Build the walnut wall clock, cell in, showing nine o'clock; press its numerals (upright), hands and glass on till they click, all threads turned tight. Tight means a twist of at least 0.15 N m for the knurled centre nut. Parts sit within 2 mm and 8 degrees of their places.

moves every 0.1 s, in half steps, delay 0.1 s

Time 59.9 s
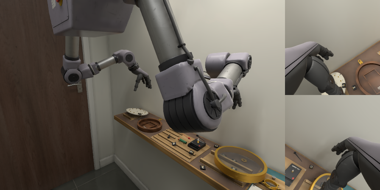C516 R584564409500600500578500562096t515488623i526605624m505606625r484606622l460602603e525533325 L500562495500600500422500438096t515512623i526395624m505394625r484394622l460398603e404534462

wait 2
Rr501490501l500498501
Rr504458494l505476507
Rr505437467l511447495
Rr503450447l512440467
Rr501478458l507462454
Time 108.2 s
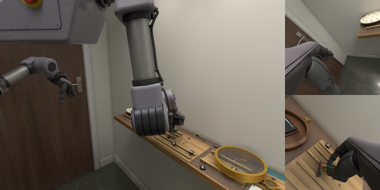C516 R539608442499600493559506581001t514535624i521557625m505545563r488542556l472539552e505548347 L392571464500600500489500401096t515512623i526395624m505394625r484394622l460398603e348543373

R464500531497420497500
R466500530497420497500
R467500528497422497500
R465500528496422495500
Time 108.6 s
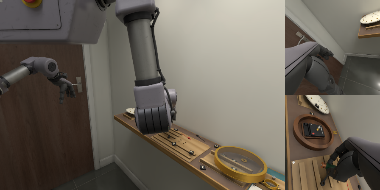C516 R531608449507599492498508600001t514535624i521557625m505545563r488542556l472539552e508548352 L392571464500600500489500401096t515512623i526395624m505394625r484394622l460398603e348543373

R466500526494422496500
R465500528495420497500
R469498527495420497500
R468500525494422496500
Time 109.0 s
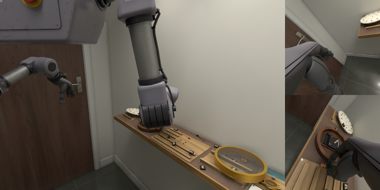C516 R524608455515599495445512583001t514535624i521557625m505545563r488542556l472539552e511548362 L392571464500600500489500401096t515512623i526395624m505394625r484394622l460398603e349543373

R466500526494422496500
R465500528494422496500
R463500529494422496500t504513496l500501499
R461500530494422496500
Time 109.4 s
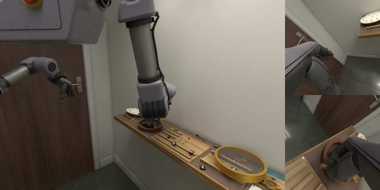C516 R517608461520598501410517540001t514535624i521557625m505545563r488542556l472540551e508547377 L392571464500600500489500401096t515512623i526395624m505394625r484394622l460398603e349543373

R462500531494422494500
R459500535494422494500
R459502535494432496500
R459506530496442495500
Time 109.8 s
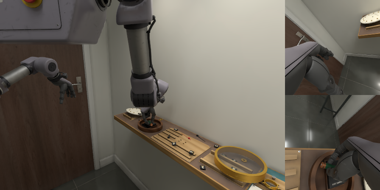C516 R509608467521598508402521493001t515535624i521557625m505545563r488542556l472540551e502544391 L392571464500600500489500401096t515512623i526395624m505394625r484394622l460398603e349543373

R470512525497460497500
R478516518499476496500
R489512510499490498500
hold
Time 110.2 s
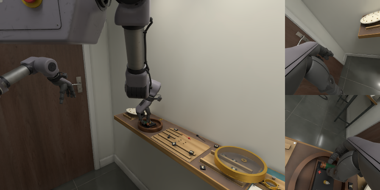C516 R503610472520597512408523468001t515535624i521557625m505545563r488542556l472540551e495539404 L392571464500600500489500401096t515512623i526395624m505394625r484394622l460398603e349543373

R500500500
hold
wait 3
R501502497503498501500
R501504497
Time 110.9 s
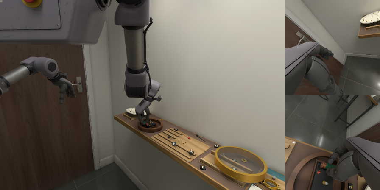C516 R503611472520597512408523468001t515535624i521557625m505545563r488542556l472540551e495539403 L392571464500600500489500401096t515512623i526395624m505394625r484394622l460398603e348543373

R501506497
R500508500
R500508500
R500508500
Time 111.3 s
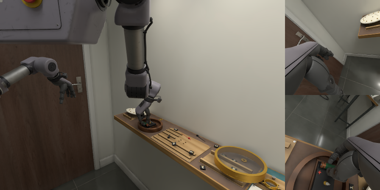C516 R503612472520597513408523468001t515535624i521557625m505545563r488542556l472540551e495539403 L392571464500600500489500401096t515512623i526395624m505394625r484394622l460398603e348543373

R500506500
R500506500
R500506500
R500506500
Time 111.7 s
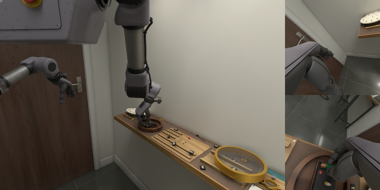C516 R504613472520597513408523468001t515535624i521557625m505545563r488542556l472540551e495539404 L392571464500600500489500401096t515512623i526395624m505394625r484394622l460398603e348543373

R500500500
hold
hold
hold
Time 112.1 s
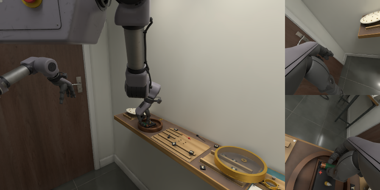C516 R504613472520597513408523468001t515535624i521557625m505545563r488542556l472540551e495539404 L392571464500600500489500401096t515512623i526395624m505394625r484394622l460398603e348543373

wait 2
Rt502507498i499493497
Rt500501500i500499500
Rt500499500i500501500
hold
Rt500499500i500500499
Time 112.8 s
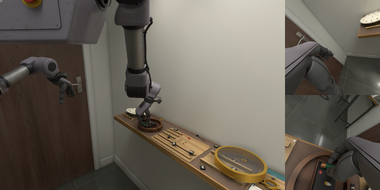C516 R504613472520597513408523468003t515534624i521559626m505545563r488542556l472540551e495539404 L392571464500600500489500401096t515512623i526395624m505394625r484394622l460398603e348543373

Rt500499500i500501500
Rt500495500i500505500
Rt500493500m500499505r500498504l500498504
Rt500495500i500504500m500498507r500497506l501497505
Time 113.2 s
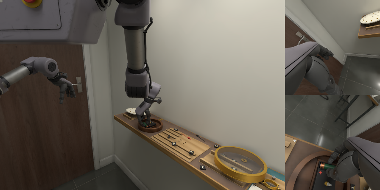C516 R504613472520597513408523468007t515531624i522561625m505545563r488542556l472540551e495539404 L392571464500600500489500401096t515512623i526395624m505394625r484394622l460398603e348543373

Rt500498500m500498507r500498508l501498506
R500498500m500500506l500499505
R500494500m500501504r500500504
R499488498m500501503l500500502
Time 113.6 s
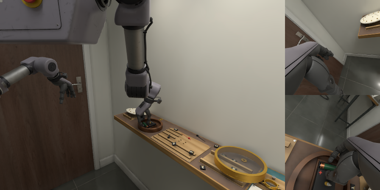C516 R504613472520597513408523468011t515528624i522564625m505543572r489540564l473537558e495539403 L392571464500600500489500401096t515512623i526395624m505394625r484394622l460398603e348543373

R499480498i500501500
R500470500
R500458500
R500458500
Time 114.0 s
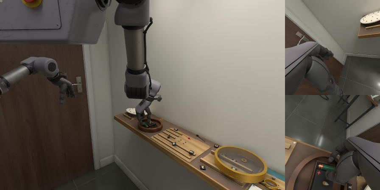C516 R504608472520597513408523468012t515528624i522565625m505544574r489540565l473537559e495540402 L392571464500600500489500401096t515512623i526395624m505394625r484394622l460398603e348543373

R500468500
R500482500
hold
Rr500500501
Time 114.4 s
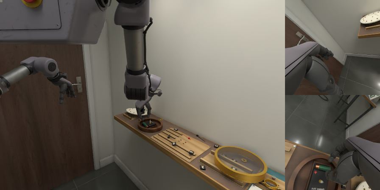C516 R504602471520597513408523468012t515528624i522565625m505544574r489540565l473537559e495540401 L392571464500600500489500401096t515512623i526395624m505394625r484394622l460398603e348543373

hold
hold
R494502506497506505500t501502500i500498500
R489504512495514510500t501504500i500496500
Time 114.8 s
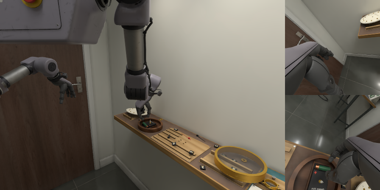C516 R503602471519597513408523468012t515528624i522565625m505544574r489540566l473537559e495540401 L392571464500600500489500401096t515512623i526395624m505394625r484394622l460398603e348543373

R487504517493524517500
R485506520490530522500t500503500i500496500
R485510520487534525500t500503500i500496500
R486512521486536528500i500496500
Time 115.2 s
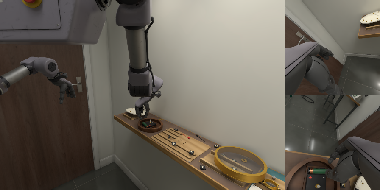C516 R500603475508600504402509484005t515532624i522560625m505544574r489540566l473537559e498538405 L392571464500600500489500401096t515512623i526395624m505394625r484394622l460398603e348543373

R492516521488534527500t500503500i500496500
R496520520490528522500t500503500i500496500
R501522516496516514500t500503500i500496500
R504522511t500503500i500496500
